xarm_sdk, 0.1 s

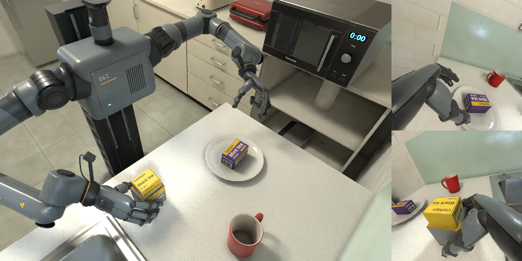R 483 -181 45, 0 78 -63, 100 0 1, 85, tips 17 -4 124, 28 98 125, 6 98 125, -17 98 121. L 500 251 128, 23 -79 -57, -96 -28 0, 76, tips 16 -1 124, 28 -93 125, 6 -93 125, -13 -41 67. Camera 832 -328 682, -50 49 -72, 69 72 1
right.set_servo_cartesian([482.5, -181.4, 44.7, 179.3, -51.1, 90.5])
right.set_gripper_position(754)
right.move_thumb(16.9, -3.9, 123.9)
right.move_index(28.2, 97.7, 124.7)
right.move_middle(5.6, 97.8, 124.6)
right.move_ring(-17.2, 98.0, 120.8)
left.set_servo_cartesian([499.8, 250.8, 127.9, 179.9, -55.0, -73.8])
left.set_gripper_position(672)
left.move_thumb(16.2, -0.5, 123.8)
left.move_index(27.8, -92.9, 125.1)
left.move_middle(5.6, -92.9, 124.9)
left.move_ring(-13.1, -40.7, 66.6)

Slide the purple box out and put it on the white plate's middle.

right.set_servo_cartesian([482.6, -197.6, 53.0, 179.4, -51.1, 90.5])
right.set_gripper_position(761)
right.move_thumb(16.7, -4.2, 123.9)
right.move_index(27.9, 98.0, 124.7)
right.move_middle(5.6, 98.1, 124.6)
right.move_ring(-17.2, 98.2, 120.8)
left.set_servo_cartesian([499.7, 250.7, 128.0, 179.9, -55.0, -73.8])
left.set_gripper_position(674)
left.move_thumb(16.3, -0.6, 123.8)
left.move_index(27.6, -93.1, 125.1)
left.move_middle(5.6, -93.1, 124.9)
left.move_ring(-13.2, -40.6, 66.3)
